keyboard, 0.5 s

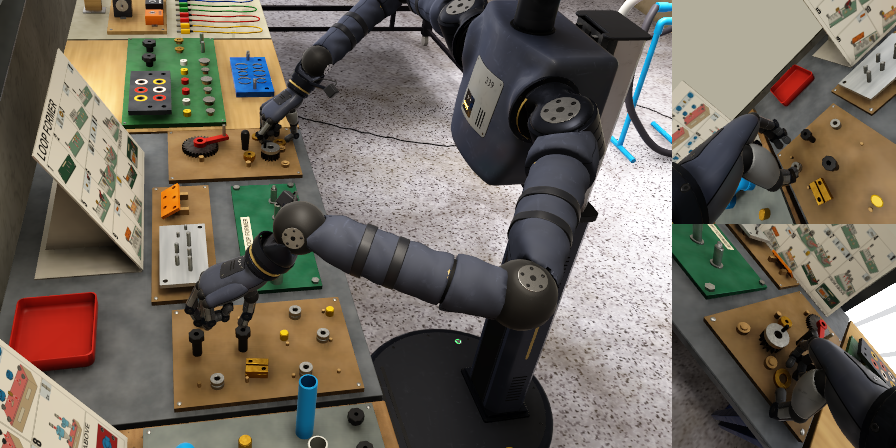R -73 894 1488, -1 100 -1, -85 -1 -52, 20, tips 17 22 106, 17 72 107, 6 44 74, -10 40 67, -21 39 59. L -109 778 770, 0 100 0, 100 0 3, 36, tips 15 -21 125, 24 -73 125, 6 -73 125, -10 -40 66, -21 -39 60. Base. Camera 890, 5 60 80, 100 -8 0

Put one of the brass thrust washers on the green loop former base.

R> x7 thumb 0 2 0 index 1 -6 -1
